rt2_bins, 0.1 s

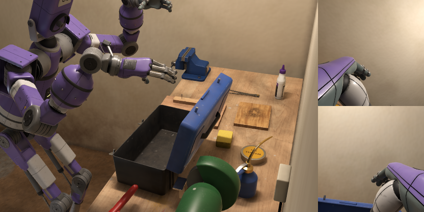R 660 -229 419, 48 56 -68, 87 -19 45, 96, tips 15 -12 123, 21 105 124, 4 106 125, -13 107 122. L 476 212 509, 39 -92 -5, -92 -38 -11, 96, tips 15 12 123, 21 -106 124, 4 -106 125, -13 -107 122. Camera 1086 -1348 1008, -31 81 -50, 94 35 -2

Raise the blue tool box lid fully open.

1 128 128 128 128 128 128 0 128 128 128 128 128 128 128 128 128 128 128 128 128 128 128 128 128 128 0 128 128 128 128 128 128 128 128 128 128 128 128
